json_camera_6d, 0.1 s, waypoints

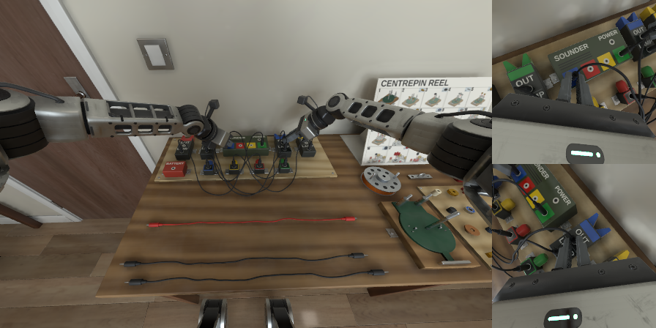R 158 -97 641, -58 36 73, 38 -67 64, 10. L -69 -81 616, 37 15 92, 82 42 -40, 11. Base. Head 0 47. Camera 466, 0 -68 -73
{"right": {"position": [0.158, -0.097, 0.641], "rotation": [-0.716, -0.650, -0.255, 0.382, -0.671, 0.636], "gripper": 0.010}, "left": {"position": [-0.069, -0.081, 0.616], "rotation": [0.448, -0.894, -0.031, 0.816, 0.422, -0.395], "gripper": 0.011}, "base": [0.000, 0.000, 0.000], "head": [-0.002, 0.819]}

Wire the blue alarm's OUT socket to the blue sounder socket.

{"right": {"position": [0.160, -0.084, 0.654], "rotation": [-0.735, -0.638, -0.229, 0.382, -0.668, 0.638], "gripper": 0.000}, "left": {"position": [-0.070, -0.067, 0.629], "rotation": [0.463, -0.886, 0.011, 0.816, 0.422, -0.395], "gripper": 0.000}, "base": [0.001, 0.000, -0.001], "head": [-0.006, 0.818]}
